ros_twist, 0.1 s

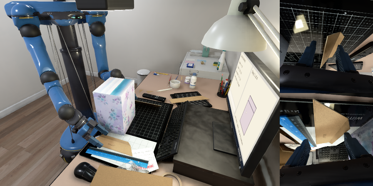R 740 64 39, 39 62 -68, -87 49 -6, 81. L 469 342 49, 33 42 -84, -68 72 9, 48. Camera 1337 17 632, -80 34 -49, 40 92 -1

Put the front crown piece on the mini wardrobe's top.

right_twist: {linear: {x: -0.008, y: 0.012, z: -0.036}, angular: {x: 0.00, y: 0.00, z: 0.00}}
right_gripper: {position: 0.081}
left_twist: {linear: {x: -0.033, y: -0.035, z: 0.001}, angular: {x: 0.68, y: 0.16, z: -0.06}}
left_gripper: {position: 0.044}
